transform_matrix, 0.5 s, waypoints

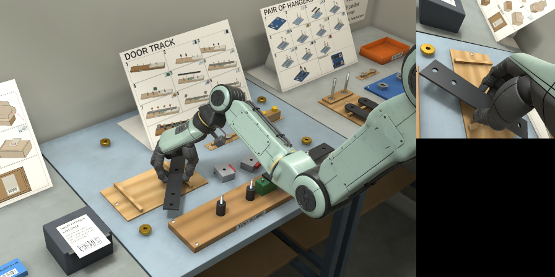R 655 169 903, 0 0 -100, 52 85 0, 33, tips 20 30 149, 31 82 150, 8 83 150, -13 51 68. Base. Camera -355 666 1812, 71 -41 -57, -48 -87 4
matrix: -0.851 0.524 0.002 0.655 0.524 0.851 0.004 0.169 0.001 0.004 -1.000 0.903; gripper: 0.033; thumb: 0.020 0.030 0.149; index: 0.031 0.082 0.150; middle: 0.008 0.083 0.150; ring: -0.013 0.051 0.068
base: 0.000 0.000 0.000

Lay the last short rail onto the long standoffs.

matrix: -1.000 -0.007 0.002 0.656 -0.007 1.000 0.002 0.142 -0.002 0.002 -1.000 0.903; gripper: 0.019; thumb: 0.024 0.068 0.135; index: 0.029 0.062 0.144; middle: 0.007 0.064 0.143; ring: -0.013 0.052 0.067
